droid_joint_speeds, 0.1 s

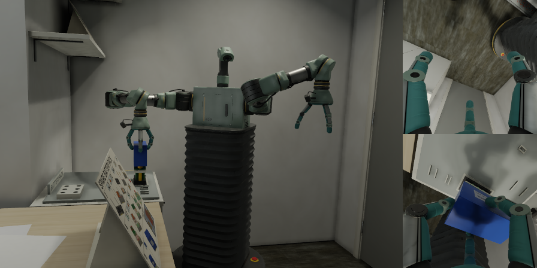R joints 89 60 -84 126 -126 116 -5, 390 -279 186, -1 0 -100, -84 -54 1, 64, tips 0 -39 144, 35 20 145, -35 20 144. L joints 98 1 66 107 18 143 101, 330 501 334, 0 0 -100, 0 -100 0, 142, tips 0 82 147, 71 -41 147, -71 -41 147. Torso joints 328. Base. Camera 1740 537 470, -93 -35 -13, -36 93 3

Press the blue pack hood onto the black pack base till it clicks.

[-0.06, 0.00, -0.02, -0.03, -0.03, -0.06, 0.00, 0.66, 0.000, 0.000, 0.000, 0.000, 0.000, 0.000, 0.000, 0.000, 0.000, -0.01, 0.00, 0.00, -0.01, 0.00, 0.01, 0.01, 0.00, 0.000, 0.000, 0.000, 0.000, 0.000, 0.000, 0.000, 0.000, 0.000, 0.000, 0.000, 0.000, 0.00]
